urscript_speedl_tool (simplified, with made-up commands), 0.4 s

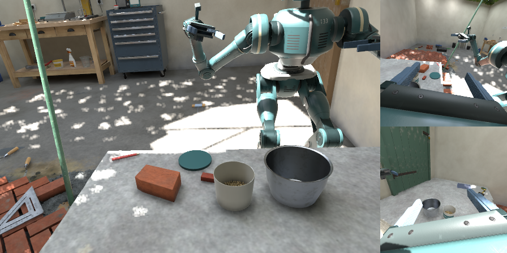R 61 152 1070, 31 7 -95, -90 -29 -32, 110. L 528 202 891, -98 7 17, 17 11 98, 110. Camera 640, -3 46 89, 100 8 0

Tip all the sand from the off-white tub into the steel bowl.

right: speedl(in_tool([-0.101, -0.031, 0.007, 0.00, 0.00, 0.00]), a=5)
right: rq_move(0)
left: speedl(in_tool([-0.105, 0.011, 0.007, 0.00, 0.00, 0.00]), a=5)
left: rq_move(0)
